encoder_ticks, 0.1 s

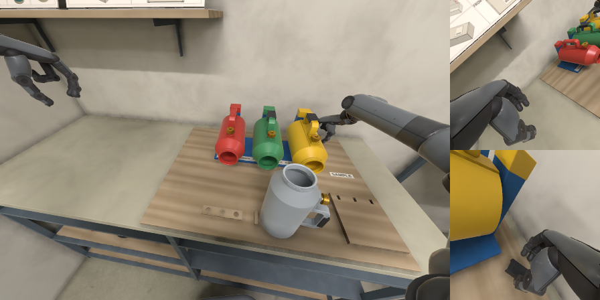R joints 64 77 -66 64 108 -50 -22, 681 -503 53, 0 1 -100, 96 29 0, 40, tips 17 19 123, 26 75 124, 6 75 124, -13 40 67. L joints 53 91 -13 101 103 -88 6, 540 365 339, 0 0 -100, -91 42 0, 39, tips 17 -19 123, 26 -74 124, 6 -75 124, -13 -40 67. Torso joints 544. Base. Head -5 41. Camera 134 -7 486, 75 -6 -66, -9 -100 0
2774,2922,1302,2774,3279,1478,1803,40,17,19,123,26,75,124,6,75,124,-13,40,67,2652,3087,1900,3201,3222,1052,2112,39,17,-19,123,26,-74,124,6,-75,124,-13,-40,67,544,0,0,2048,1992,2518

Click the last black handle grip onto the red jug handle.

2757,2911,1304,2767,3278,1494,1795,40,16,18,123,26,75,124,6,75,124,-13,40,66,2652,3087,1900,3201,3222,1051,2113,39,16,-19,123,26,-74,124,6,-74,124,-13,-40,66,544,0,0,2048,1993,2518
